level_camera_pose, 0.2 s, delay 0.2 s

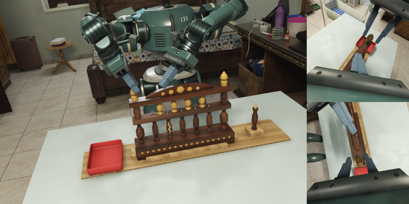R -99 351 820, 42 90 6, 14 0 -99, 39. L -7 358 833, -65 66 -37, -50 -1 86, 0. Base. Camera 623, -5 45 89, 99 11 0
R475588455542590506514500401039 L498590458435566463450499586000 B500500500

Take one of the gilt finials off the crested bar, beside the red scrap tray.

R474595454542590506514500401039 L498592458435566463450499586000
